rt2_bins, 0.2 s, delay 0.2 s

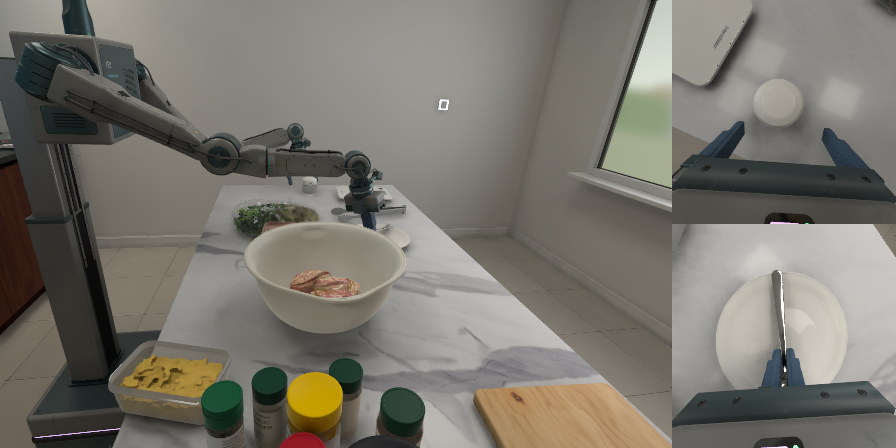R 864 -270 38, 28 -2 -96, 69 -69 22, 6. L 707 285 39, 15 -37 -92, -95 -32 -2, 110. Camera 574 -1234 462, 17 91 -38, 98 -17 5

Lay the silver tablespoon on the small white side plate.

0 128 128 128 128 128 128 198 128 128 128 128 128 128 0
